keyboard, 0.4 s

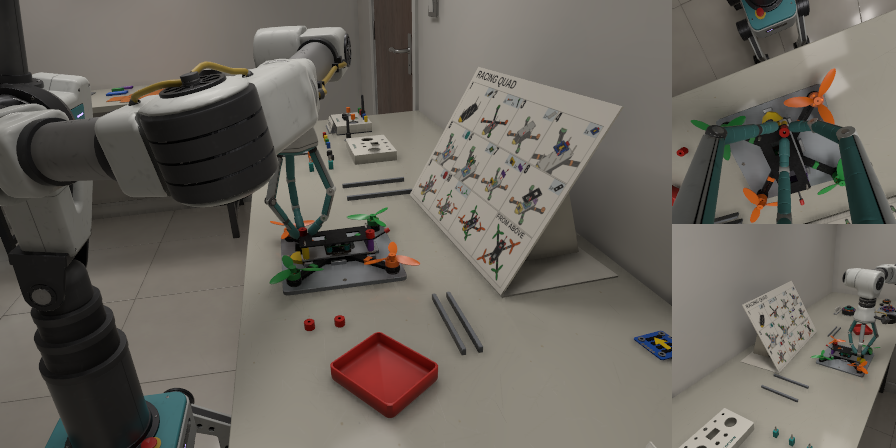R -86 371 784, 0 100 0, 68 0 73, 18, tips 0 -16 199, 13 7 199, -13 8 199. Base. Camera 428, -3 42 91, 100 8 0

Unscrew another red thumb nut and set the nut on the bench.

> r1 s1 e44 z3 thumb 0 -2 0 index 2 1 1 middle -3 1 1
